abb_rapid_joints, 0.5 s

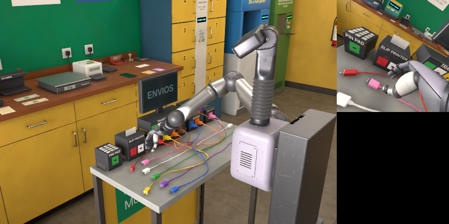R joints 118 24 48 102 61 40 -64, 566 9 918, 8 34 -94, 98 -21 0, 26, tips 12 20 104, 20 58 105, 5 58 105, -8 34 55. Torso joints 742. Base. Camera -410 949 1617, 63 -69 -36, -74 -67 -1
MoveAbsJ [118.4,24.0,47.8,102.3,61.5,40.1,-63.8], vmax, fine, tool0;
g_MoveTo 25.8;
Set_thumb [12.4,19.9,104.2];
Set_index [19.6,58.2,105.2];
Set_middle [5.4,58.3,104.9];
Set_ring [-8.3,33.9,55.3];
Set_torso [742.0];
Set_base [0.0,0.0,0.0];

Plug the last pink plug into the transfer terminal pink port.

MoveAbsJ [110.9,20.5,47.7,98.1,54.1,39.3,-57.9], vmax, fine, tool0;
g_MoveTo 25.7;
Set_thumb [12.6,20.0,104.2];
Set_index [19.4,58.7,104.8];
Set_middle [5.3,59.0,105.1];
Set_ring [-8.3,33.9,55.4];
Set_base [-0.1,0.0,0.0];
